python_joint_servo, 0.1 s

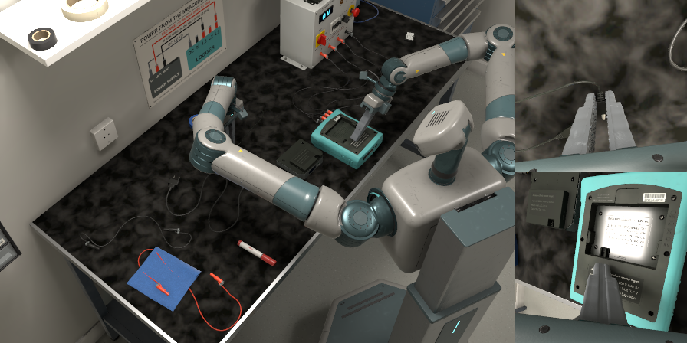R joints 107 39 -105 122 -68 51 -128, 477 -29 71, -8 51 -85, 38 -78 -50, 0. L joints 111 43 -122 83 -72 76 -118, 681 357 25, -1 1 -100, -48 88 1, 14. Torso joints 636. Base. Camera -600 790 1501, 59 -25 -77, -42 -91 -3
right.servo_j([1.872, 0.679, -1.828, 2.133, -1.194, 0.881, -2.238])
right.gripper.move(0.000)
left.servo_j([1.945, 0.747, -2.125, 1.441, -1.257, 1.333, -2.065])
left.gripper.move(0.014)
torso.move(0.636)
base.move(0.000, 0.000, 0.000)

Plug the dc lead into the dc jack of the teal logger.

right.servo_j([1.864, 0.671, -1.840, 2.135, -1.213, 0.871, -2.228])
left.servo_j([2.012, 0.697, -2.146, 1.431, -1.209, 1.411, -1.819])
left.gripper.move(0.000)
torso.move(0.634)
